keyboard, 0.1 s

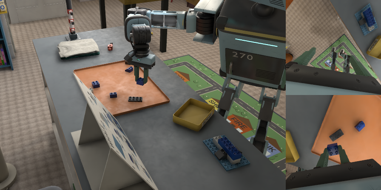R -7 674 1156, 0 100 -1, -90 0 44, 30. L 541 545 874, 0 100 0, -89 0 46, 110. Base. Camera 780, 0 55 84, 100 0 0

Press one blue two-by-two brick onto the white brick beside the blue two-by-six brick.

R> d18 s18 q3 x30
